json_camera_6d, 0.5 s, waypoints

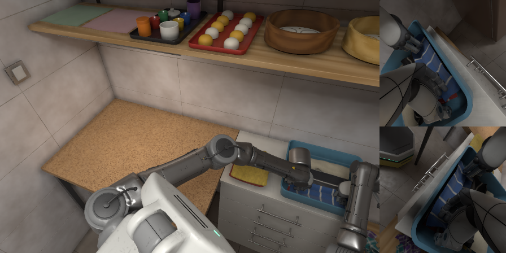R 689 326 994, 49 64 60, -77 1 63, 34, tips 15 26 134, 25 76 135, 7 76 135, -11 43 71. L 471 266 1073, -22 39 89, -90 -44 -2, 33, tips 15 -26 134, 26 -75 136, 7 -75 136, -11 -43 71. Base. Camera 1806, -5 -72 -69
{"right": {"position": [0.689, 0.326, 0.994], "rotation": [-0.397, 0.772, -0.496, -0.775, 0.007, 0.632], "gripper": 0.034, "thumb": [0.015, 0.026, 0.134], "index": [0.025, 0.076, 0.135], "middle": [0.007, 0.076, 0.135], "ring": [-0.011, 0.043, 0.071]}, "left": {"position": [0.471, 0.266, 1.073], "rotation": [-0.382, 0.809, -0.446, -0.899, -0.438, -0.025], "gripper": 0.033, "thumb": [0.015, -0.026, 0.134], "index": [0.026, -0.075, 0.136], "middle": [0.007, -0.075, 0.136], "ring": [-0.011, -0.043, 0.071]}, "base": [0.000, 0.000, 0.000]}

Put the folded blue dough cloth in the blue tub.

{"right": {"position": [0.685, 0.261, 0.931], "rotation": [-0.397, 0.773, -0.495, -0.775, 0.007, 0.632], "gripper": 0.034, "thumb": [0.014, 0.025, 0.134], "index": [0.025, 0.075, 0.135], "middle": [0.007, 0.076, 0.135], "ring": [-0.011, 0.044, 0.071]}, "left": {"position": [0.466, 0.201, 1.010], "rotation": [-0.383, 0.809, -0.447, -0.898, -0.440, -0.027], "gripper": 0.033, "thumb": [0.015, -0.026, 0.134], "index": [0.026, -0.075, 0.136], "middle": [0.007, -0.075, 0.136], "ring": [-0.011, -0.044, 0.071]}, "base": [0.000, 0.000, 0.000]}
